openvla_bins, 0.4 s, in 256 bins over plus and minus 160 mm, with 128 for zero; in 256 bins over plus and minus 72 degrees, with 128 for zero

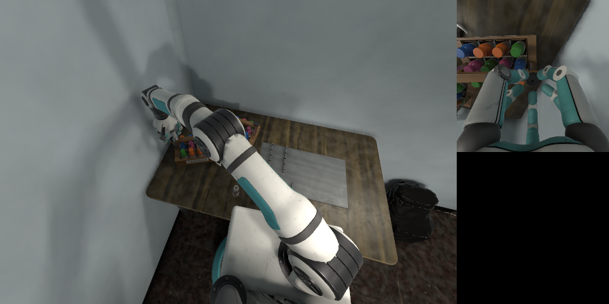R -282 -78 914, -1 52 85, -68 -62 38, 34, tips 0 -25 146, 24 -8 146, 15 20 146, -15 20 146, -24 -8 146. Base. Camera 923, 0 -52 -86

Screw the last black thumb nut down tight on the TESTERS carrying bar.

128 97 76 129 128 128 56 128 128 128 128 128 128 128 128 128 128 128 128 128 128 128 128 128 128
